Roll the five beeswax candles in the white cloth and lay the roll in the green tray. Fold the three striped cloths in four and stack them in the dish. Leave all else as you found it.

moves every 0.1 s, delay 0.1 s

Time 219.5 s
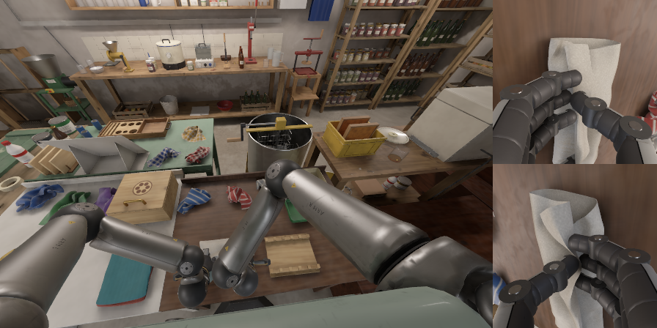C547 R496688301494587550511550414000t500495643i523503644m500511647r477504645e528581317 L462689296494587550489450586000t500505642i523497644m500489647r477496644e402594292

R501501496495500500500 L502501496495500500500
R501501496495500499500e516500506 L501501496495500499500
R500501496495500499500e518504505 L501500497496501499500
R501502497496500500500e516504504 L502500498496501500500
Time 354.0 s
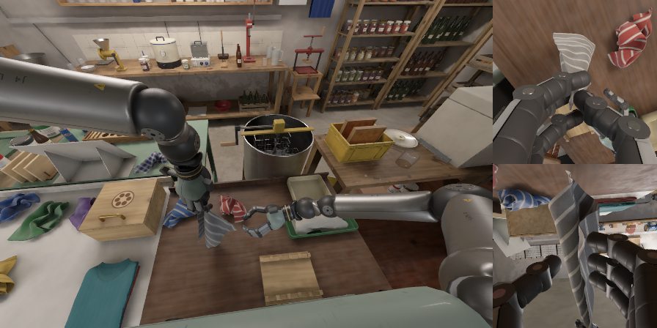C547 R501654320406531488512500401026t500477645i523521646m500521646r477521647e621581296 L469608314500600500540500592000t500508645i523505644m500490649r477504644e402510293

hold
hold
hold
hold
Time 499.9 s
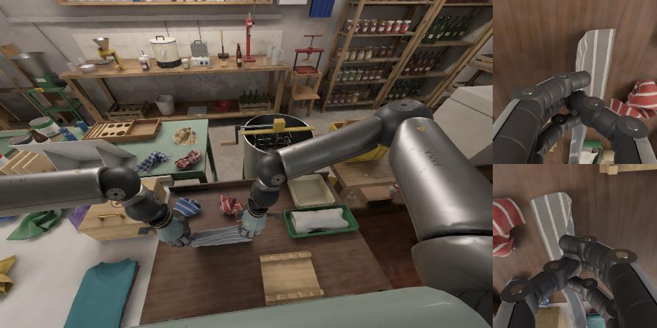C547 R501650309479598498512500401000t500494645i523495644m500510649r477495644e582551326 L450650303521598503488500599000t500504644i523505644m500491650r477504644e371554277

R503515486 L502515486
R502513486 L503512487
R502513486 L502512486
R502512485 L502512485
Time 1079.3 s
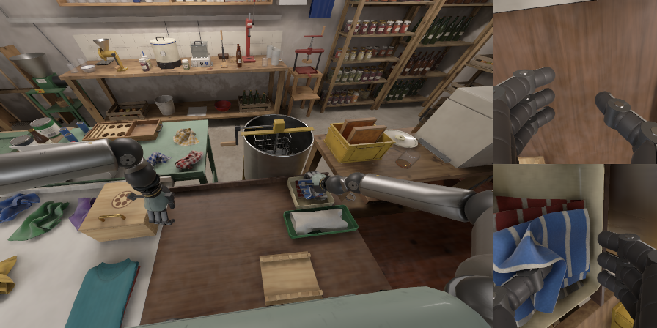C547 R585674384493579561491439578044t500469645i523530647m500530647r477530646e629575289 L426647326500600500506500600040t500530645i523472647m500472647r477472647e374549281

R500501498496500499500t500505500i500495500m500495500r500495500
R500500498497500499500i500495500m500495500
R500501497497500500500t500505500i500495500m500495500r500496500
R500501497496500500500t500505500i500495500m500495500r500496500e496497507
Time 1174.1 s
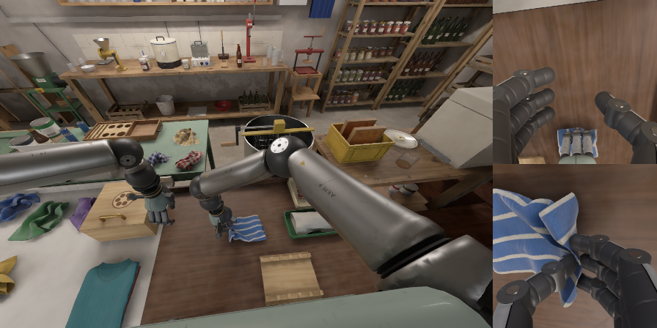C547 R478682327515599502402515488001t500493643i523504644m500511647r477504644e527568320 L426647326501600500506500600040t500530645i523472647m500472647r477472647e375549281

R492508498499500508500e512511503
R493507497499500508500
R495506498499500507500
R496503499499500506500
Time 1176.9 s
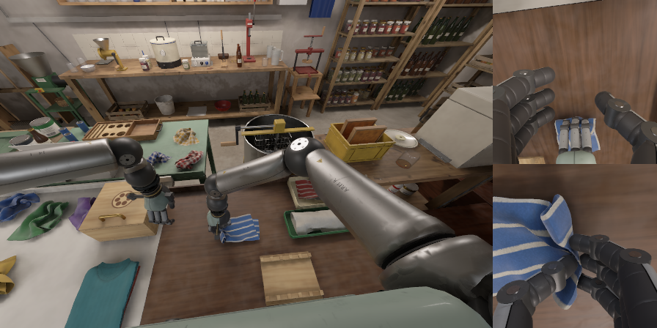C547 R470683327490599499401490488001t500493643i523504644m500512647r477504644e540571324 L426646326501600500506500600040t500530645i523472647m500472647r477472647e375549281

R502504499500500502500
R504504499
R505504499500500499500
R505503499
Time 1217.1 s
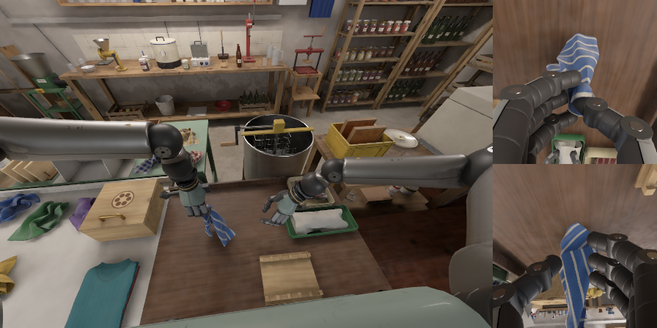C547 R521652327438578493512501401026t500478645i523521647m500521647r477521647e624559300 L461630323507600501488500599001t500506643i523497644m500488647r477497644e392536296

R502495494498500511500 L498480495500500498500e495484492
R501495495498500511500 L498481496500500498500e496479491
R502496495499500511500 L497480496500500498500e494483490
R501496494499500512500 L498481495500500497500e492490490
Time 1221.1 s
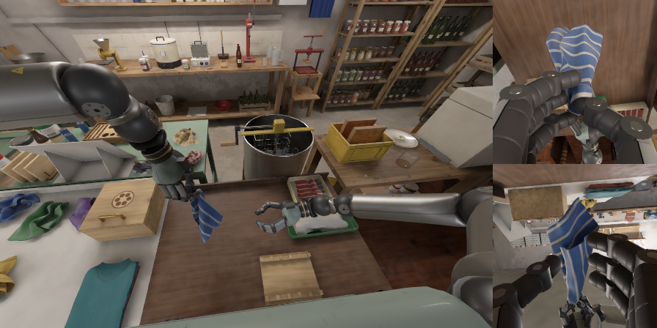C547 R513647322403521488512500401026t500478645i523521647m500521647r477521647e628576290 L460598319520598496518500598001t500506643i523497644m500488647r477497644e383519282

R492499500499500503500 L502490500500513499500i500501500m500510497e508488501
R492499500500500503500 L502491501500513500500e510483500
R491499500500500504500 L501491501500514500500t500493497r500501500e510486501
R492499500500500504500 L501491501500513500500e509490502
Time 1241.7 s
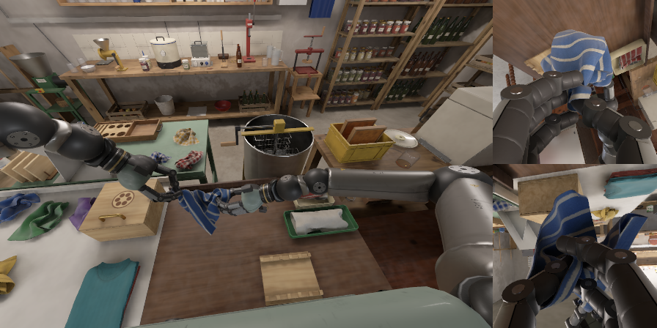C547 R482622323411546500501502400000t500495645i523492642m500511650r477494643e618570304 L448602320562579503530472591000t500505642i523498644m500487647r477498644e361534252

R509488500500496489500 L494516496494489493500
R508488500500496489500 L495516496494490493500
R507489500500497490500 L495516496494492493500
R507490500500498491500 L496517496495493493500
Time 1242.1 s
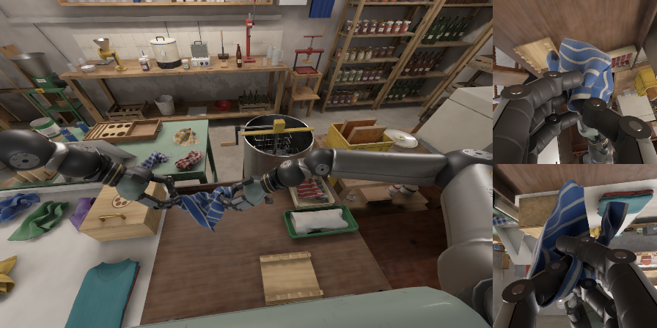C547 R486618324420560495507501400000t500495645i523492642m500511650r477494643e615562308 L445609319569572507512479597000t500505642i523498644m500487647r477498644e359541246

R506492500500498492500 L498517497496494493500
R505493500500498493500 L499517497497495493500
R504493500500499494500 L499517497497497494500
R504493500501499494500e492486507 L499517498497497494500
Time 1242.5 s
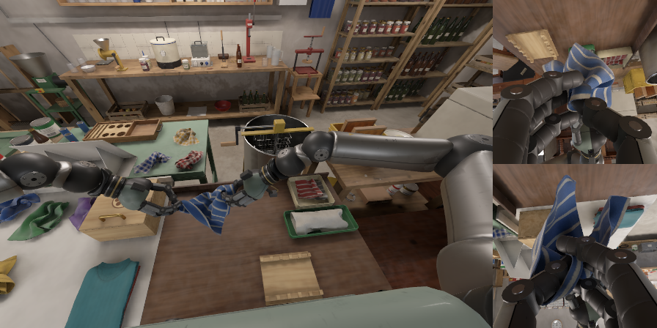C547 R488615324428569494509500400000t500495644i523492642m500511650r477494643e613556311 L444617318576564508502485599000t500505642i523498644m500487647r477498644e358546244

R505493499501499493500e491484507 L500517498497497493500e500512501
R505493499500499493500e491485507 L500518497497498493500e500517501
R504493499500499493500 L500518497497498494500
R504492500501500493500 L500516497498497494500
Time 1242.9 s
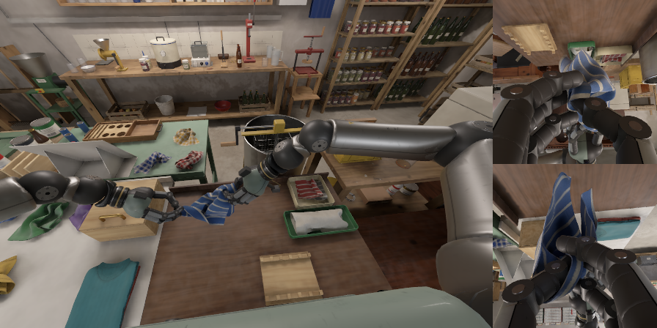C547 R490612324436576493510500401000t500495644i523492642m500511650r477494643e609549313 L444625317582557508498490599000t500505642i523498644m500487647r477498644e358552244

R505493499501500493500 L500516497498497494500
R505493498501499493500 L500516497497497494500
R504493499501499493500 L501517497497497493500
R504493500501499493500 L500517498497497493500
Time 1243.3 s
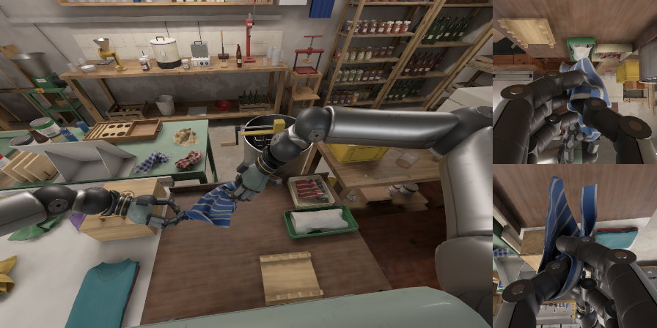C547 R492610324444583494511500401000t500495644i523492642m500511650r477494643e605543316 L443632316587549509493494600000t500505642i523498644m500487647r477498644e358555245

R504493500500499493500 L500515498497498494500
R504494499500500494500 L500513498498498495500
R503496499501500496500 L500510498499498497500
R503496498 L501506498499499498500
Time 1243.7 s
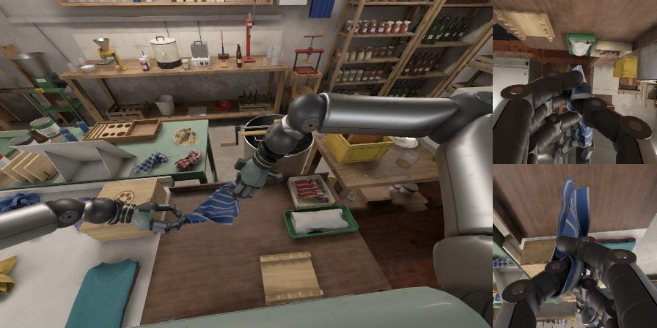C547 R493607324452588494511500401000t500496644i523492642m500511650r477494643e601539317 L443639316590542510489499599000t500505642i523498644m500487647r477498644e359558247

R502497498500500499500 L502503498
L502500499
hold
hold
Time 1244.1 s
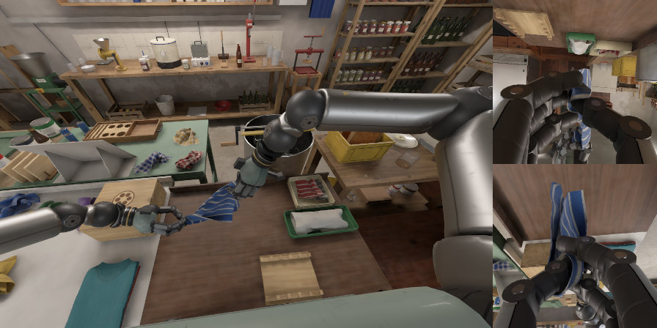C547 R494607324454588495512500401000t500496644i523492642m500511650r477494643e601538318 L443641316591540511489500599000t500505642i523498644m500487647r477498644e359559248

hold
hold
hold
R502500499 L502499499
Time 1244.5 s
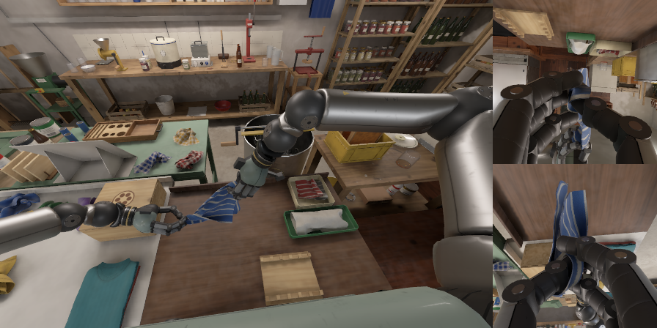C547 R494607324454588495512500401000t500496644i523492642m500511650r477494643e601538318 L443640316591540511489500599000t500505642i523498644m500487647r477498644e359559248

R503500499
L502499499
hold
hold
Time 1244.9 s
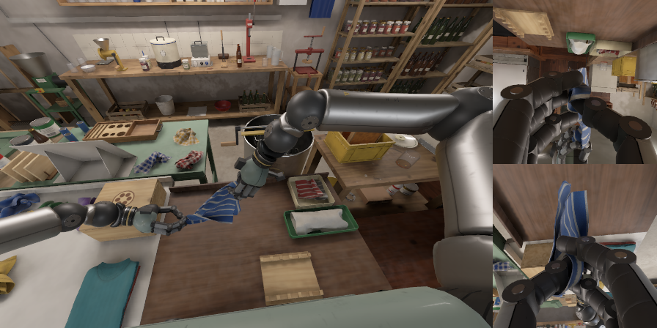C547 R494607324454588495512500401000t500496644i523492642m500511650r477494643e601538317 L444640316591540511489500599000t500505642i523498644m500487647r477498644e359559248

hold
hold
hold
hold
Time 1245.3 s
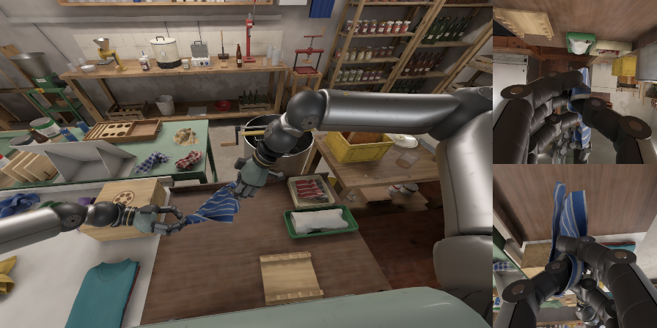C547 R494607324454588495512500401000t500496644i523492642m500511650r477494643e601538317 L444640316591540511489500599000t500505642i523498644m500487647r477498644e359559248

hold
hold
Lt500493497
Lt500499499i500496501m500507497r500496501
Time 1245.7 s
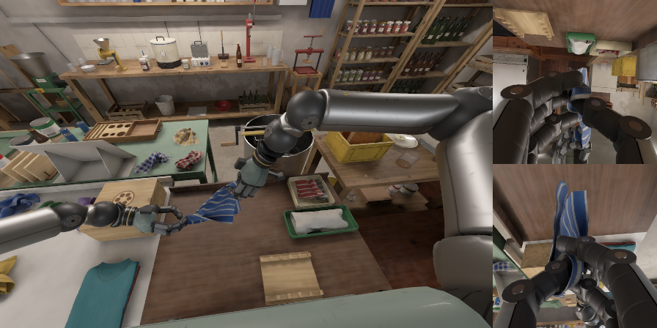C547 R494607324454588495512500401000t500496644i523492642m500511650r477494643e601538317 L444640316591540511489500599000t500505642i523498644m500487647r477498644e359559248

Lt500507501i500490502m500501498r500490502
Lt500511502i500487503m500498499r500487502
Lt500512502
Lr500494501
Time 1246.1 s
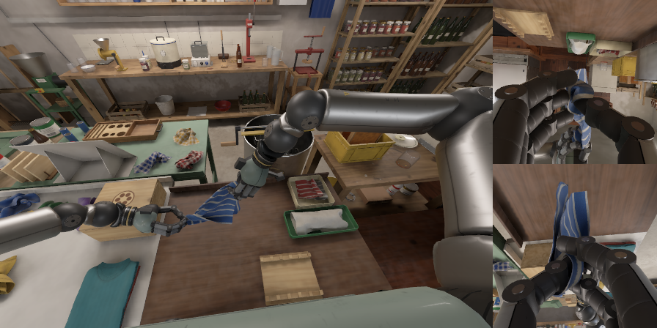C547 R494607324454588495512500401000t500496644i523492642m500511650r477494643e601538317 L444640316591540511489500599006t500511644i523489646m500487646r477489646e359559248

Lt500504501
hold
Lt500502500i500497500m500497500r500497500
L499498499t500504500i500496500m500496500r500496500
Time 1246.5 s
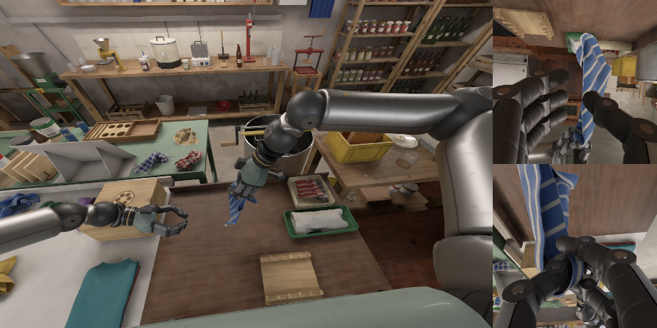C547 R494607324454588495512500401000t500496644i523492642m500511650r477494643e601538317 L444640316591540511489500599014t500517645i523485647m500485647r477485647e359559248

L497497499t500502500i500497500m500497500r500497500
L497497499t500505500i500496500m500495500r500495500
L498497498
L499498498t500503500i500497500m500497500r500497500
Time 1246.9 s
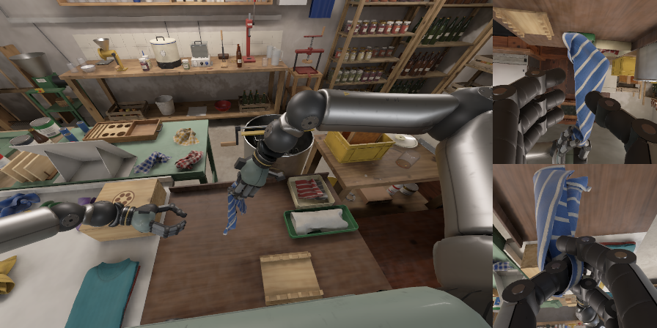C547 R494607324454588495512500401000t500496644i523492642m500511650r477494643e601538317 L442640316591540511489500599022t500520645i523481647m500481647r477481647e359559247

L500499499r500499500
hold
hold
hold
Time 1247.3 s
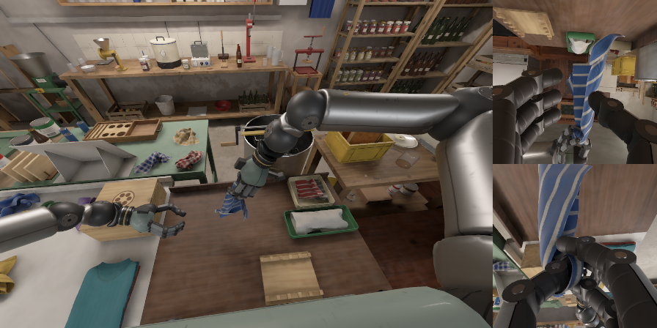C547 R494607324454588495512500401000t500496644i523492642m500511650r477494643e601538317 L442639316591540511489500599026t500523645i523479647m500479647r477479647e359559247

hold
hold
hold
hold
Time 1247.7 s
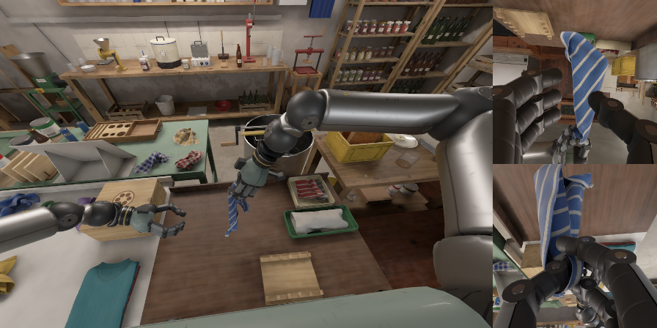C547 R494607324454588495512500401000t500496644i523492642m500511650r477494643e601538317 L442639316591540511489500599026t500523645i523479647m500479647r477479647e359559247

hold
hold
hold
hold
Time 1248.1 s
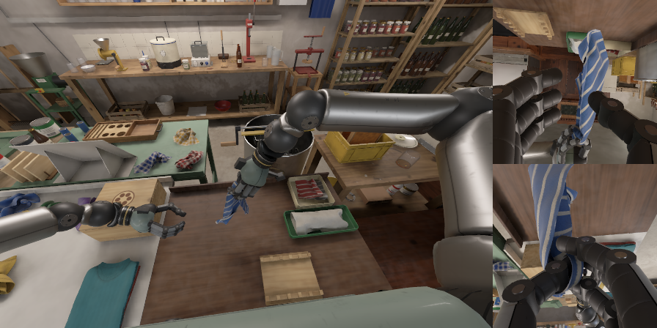C547 R494607324454588495512500401000t500496644i523492642m500511650r477494643e601538317 L442639316591540511489500599026t500523645i523479647m500479647r477479647e359559247

hold
hold
hold
hold
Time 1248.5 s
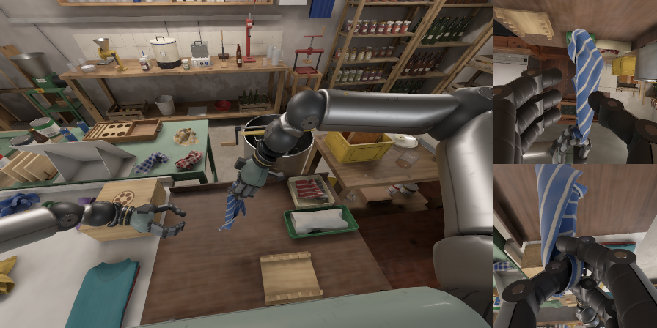C547 R494607324454588495512500401000t500496644i523492642m500511650r477494643e601538317 L442639316591540511489500599026t500523645i523479647m500479647r477479647e359559247

hold
hold
hold
hold
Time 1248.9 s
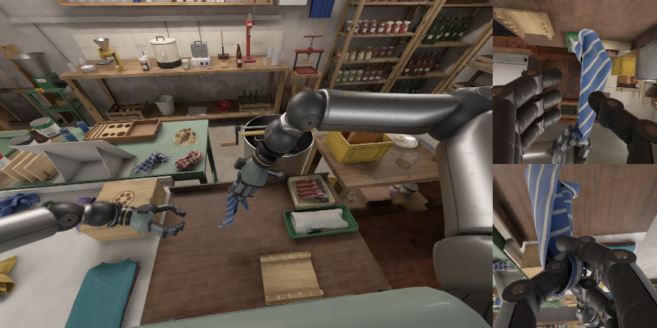C547 R494607324454588495512500401000t500496644i523492642m500511650r477494643e601538317 L442639316591540511489500599026t500523645i523479647m500479647r477479647e359559247

hold
hold
hold
hold
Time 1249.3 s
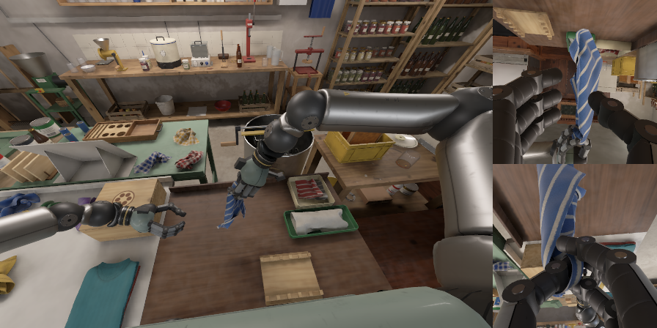C547 R494607324454588495512500401000t500496644i523492642m500511650r477494643e601538317 L442639316591540511489500599026t500523645i523479647m500479647r477479647e359559247

hold
hold
hold
hold
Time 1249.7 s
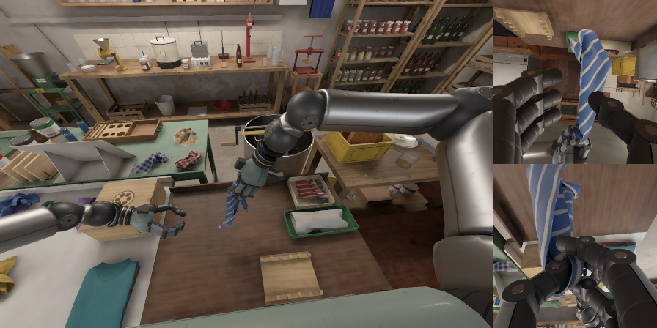C547 R494607324454588495512500401000t500496644i523492642m500511650r477494643e601538317 L442639316591540511489500599026t500523645i523479647m500479647r477479647e359559247

hold
hold
hold
hold
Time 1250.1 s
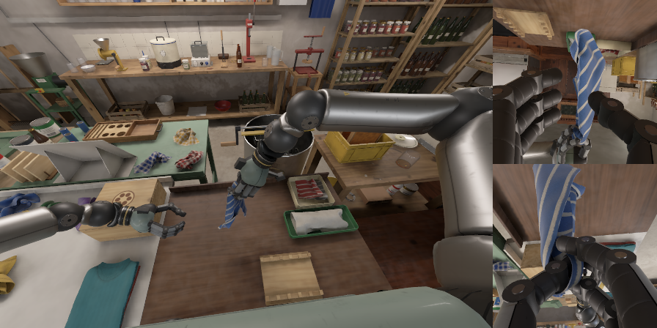C547 R494607324454588495512500401000t500496644i523492642m500511650r477494643e601538317 L442639316591540511489500599026t500523645i523479647m500479647r477479647e359559247

hold
hold
hold
hold
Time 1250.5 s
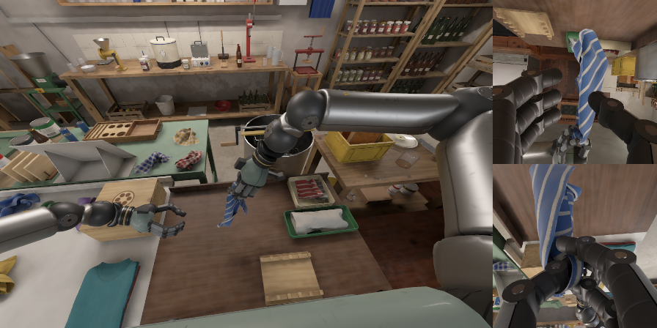C547 R494607324454588495512500401000t500496644i523492642m500511650r477494643e601538317 L442639316591540511489500599026t500523645i523479647m500479647r477479647e359559247

hold
hold
hold
hold
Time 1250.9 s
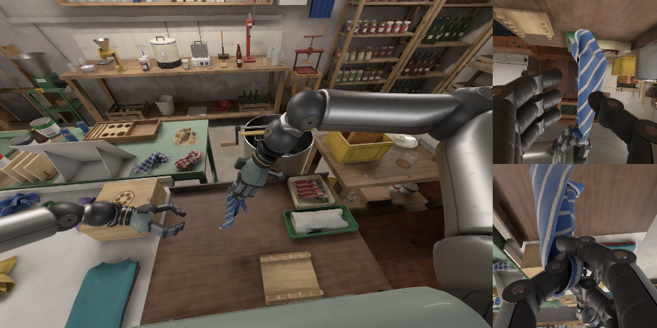C547 R494607324454588495512500401000t500496644i523492642m500511650r477494643e601538317 L442639316591540511489500599026t500523645i523479647m500479647r477479647e359559247

hold
hold
hold
hold
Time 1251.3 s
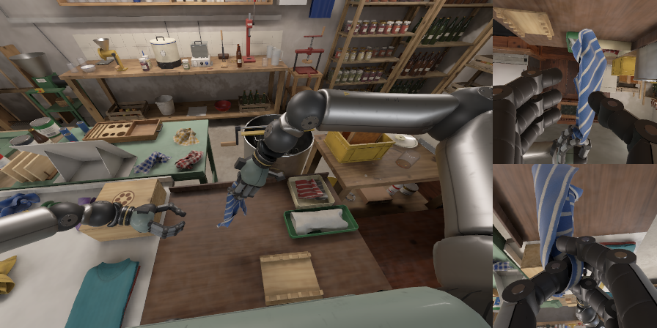C547 R494607324454588495512500401000t500496644i523492642m500511650r477494643e601538317 L442639316591540511489500599026t500523645i523479647m500479647r477479647e359559247

hold
hold
hold
hold
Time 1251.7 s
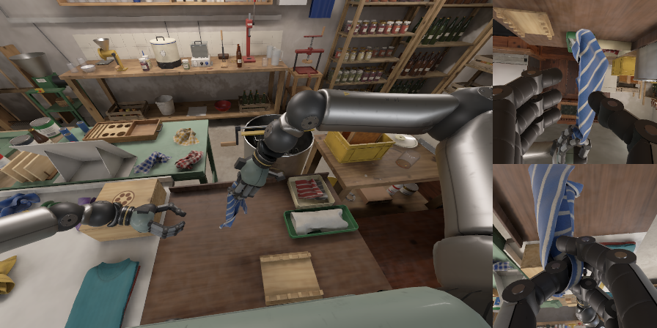C547 R494607324454588495512500401000t500496644i523492642m500511650r477494643e601538317 L442639316591540511489500599026t500523645i523479647m500479647r477479647e359559247

hold
hold
hold
hold
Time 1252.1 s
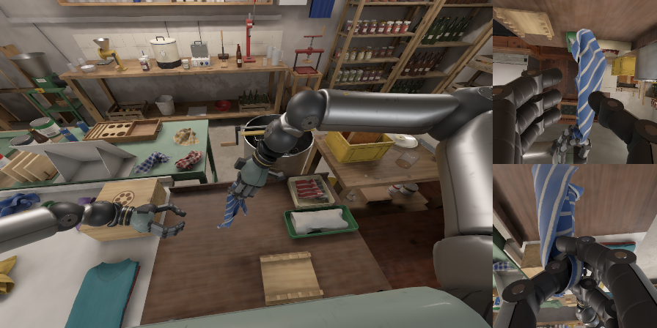C547 R494607324454588495512500401000t500496644i523492642m500511650r477494643e601538317 L442639316591540511489500599026t500523645i523479647m500479647r477479647e359559247

hold
hold
hold
hold
